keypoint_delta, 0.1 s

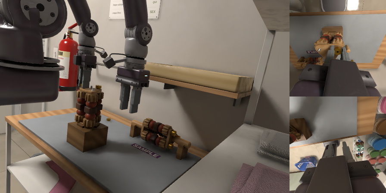R -29 153 587, 0 100 1, 78 0 -63, 31. L -235 137 795, 0 100 0, -64 0 77, 24. Base. Camera 405, 3 19 98, 99 -14 0

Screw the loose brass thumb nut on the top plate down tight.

R500500500 L501501500486499508512500491 B500500500
